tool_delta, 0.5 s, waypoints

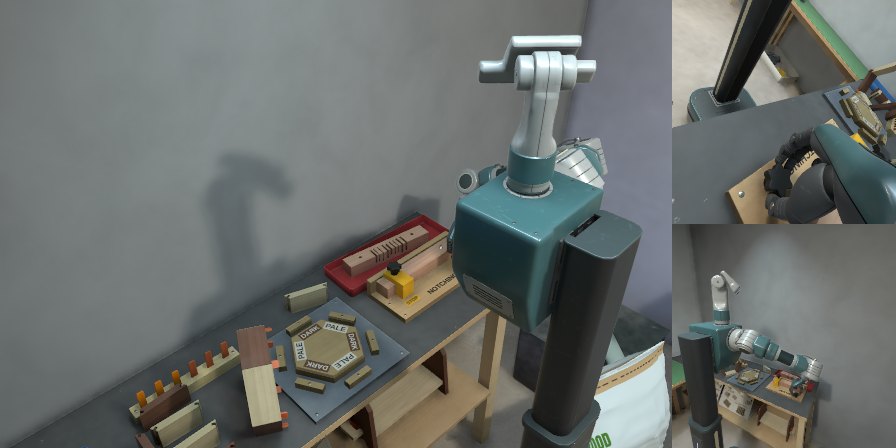R 309 1141 1367, 0 100 1, -35 1 -94, 35, tips 15 20 125, 24 70 125, 7 70 126, -10 40 66, -22 39 59. Base. Camera 1186, -3 59 81, 100 5 0

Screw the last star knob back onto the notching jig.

R500500486500500500480t503535488i498484496m499484493r500500497l501500498 B500500500
